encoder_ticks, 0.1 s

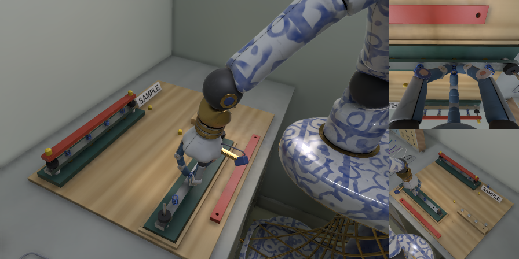R joints -70 31 -27 111 9 34 -20, 395 318 73, 19 0 -98, 49 87 9, 10, tips 0 -14 146, 11 7 146, -11 6 146. Torso joints 543. Base. Camera 217 749 564, 31 -73 -61, -90 -43 6
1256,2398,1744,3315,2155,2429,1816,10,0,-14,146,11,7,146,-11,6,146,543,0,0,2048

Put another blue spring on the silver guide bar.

1257,2400,1745,3315,2156,2427,1815,0,0,-9,144,5,3,143,-6,3,143,543,0,0,2048
